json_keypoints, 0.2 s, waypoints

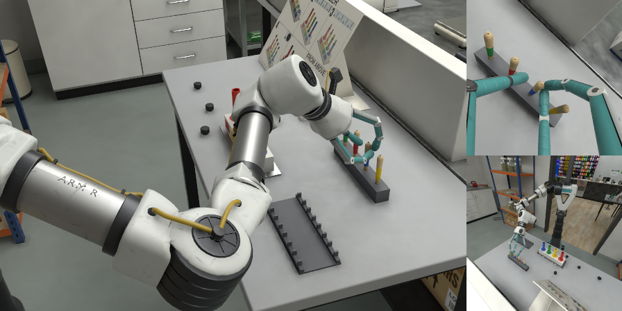R 758 -306 89, 69 -7 -72, -9 -100 0, 18, tips 0 -33 200, 6 3 200, -6 3 200. Base. Camera 41 -855 679, 47 68 -56, 80 -60 -6
{"arm": {"points": [675.0, -297.7, 174.8, 759.9, -286.6, 88.6, 756.3, -324.8, 88.6], "thumb": [0.0, -33.2, 200.2], "index": [5.9, 2.7, 199.7], "middle": [-6.2, 3.5, 199.6]}, "base": [0.0, 0.0, 0.000]}

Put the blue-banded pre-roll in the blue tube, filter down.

{"arm": {"points": [674.1, -298.2, 175.1, 758.6, -291.8, 88.8, 755.8, -320.6, 88.9], "thumb": [0.0, -18.6, 199.5], "index": [5.7, 2.8, 199.6], "middle": [-6.3, 4.1, 199.7]}, "base": [-0.1, -0.2, 0.001]}
